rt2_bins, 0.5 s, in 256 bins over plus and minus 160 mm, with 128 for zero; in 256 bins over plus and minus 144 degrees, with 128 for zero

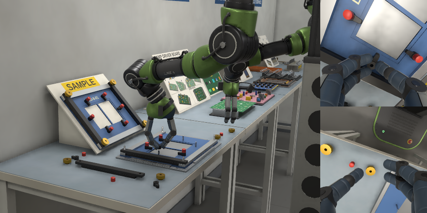R 231 -202 83, 0 0 -100, -42 91 1, 31, tips 0 -25 145, 12 24 147, -12 24 146. L 356 118 47, 0 0 -100, -90 -43 0, 4, tips 0 11 146, 12 -11 147, -12 -10 147. Base. Camera -228 1308 468, 43 -88 -22, -89 -45 3

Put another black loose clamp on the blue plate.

0 128 128 128 128 128 128 190 128 128 128 128 128 128 128 128 128 128 128 118 128 128 128 255 128 128 128 128 128 128 128 128 128 128 128 128
